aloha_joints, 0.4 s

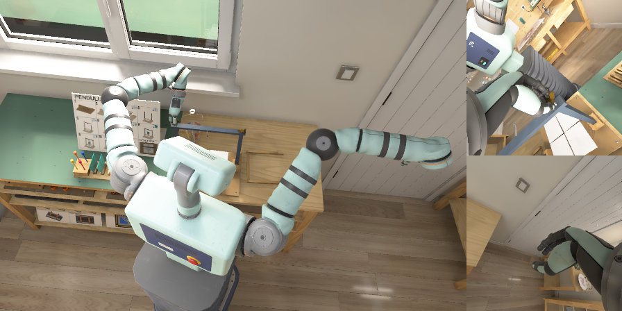R joints 122 29 102 76 -52 -106 -39, 447 -548 615, 1 0 -100, 99 -12 1, 22, tips 12 22 104, 20 56 105, 5 57 105. L joints 81 64 -85 78 -101 133 0, 417 302 356, -4 -1 -100, 95 32 -4, 7, tips 13 -29 104, 20 -48 105, 5 -48 105. Torso joints 411. Base. Camera -322 -206 1486, 52 16 -84, 40 -91 7
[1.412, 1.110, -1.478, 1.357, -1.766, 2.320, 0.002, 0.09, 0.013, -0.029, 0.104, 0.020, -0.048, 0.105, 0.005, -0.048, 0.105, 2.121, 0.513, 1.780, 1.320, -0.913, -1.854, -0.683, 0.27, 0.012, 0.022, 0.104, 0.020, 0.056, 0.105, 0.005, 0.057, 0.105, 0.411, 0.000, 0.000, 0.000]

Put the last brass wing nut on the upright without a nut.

[1.407, 1.109, -1.480, 1.352, -1.767, 2.315, -0.002, 0.00, 0.014, -0.037, 0.101, 0.019, -0.043, 0.103, 0.005, -0.044, 0.103, 2.121, 0.513, 1.780, 1.320, -0.913, -1.854, -0.683, 0.28, 0.013, 0.022, 0.104, 0.020, 0.056, 0.105, 0.006, 0.057, 0.105, 0.411, 0.000, 0.000, 0.000]
